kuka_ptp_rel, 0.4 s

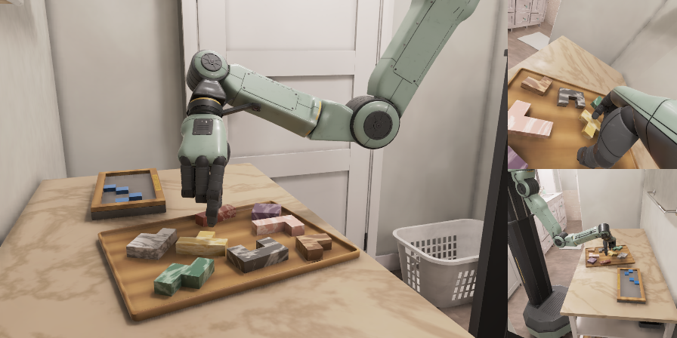R joints -9 22 92 40 -105 -70, 563 206 64, 0 2 -100, -5 100 2, 43, tips 19 14 148, 19 99 150, 8 53 90, -13 48 80. Torso joints 638. Base. Camera 455 892 316, 5 -97 -25, -100 -5 -1

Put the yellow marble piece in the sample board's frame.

PTP_REL {A1 -0.28, A2 1.96, A3 -2.64, A4 0.54, A5 -1.27, A6 2.19}
GRIP(43.2)
